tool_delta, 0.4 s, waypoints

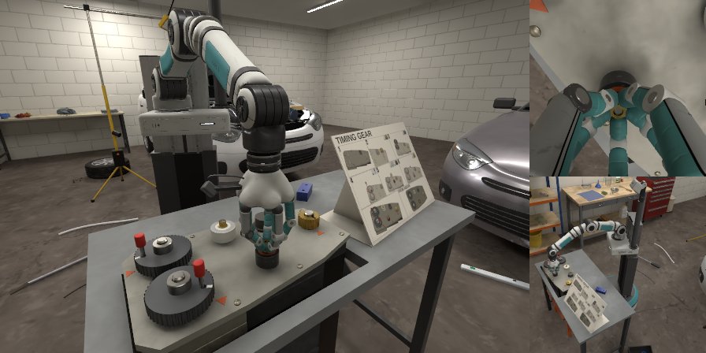R -3 281 422, 0 100 0, 71 0 71, 13, tips 0 -12 146, 12 -4 146, 9 12 146, -10 14 146, -14 -3 147. Base. Camera 385, -1 33 94, 100 2 0

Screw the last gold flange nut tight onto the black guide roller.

R503502500500501597487t499505497i494502497m493493495r505489494l509506494 B500500500
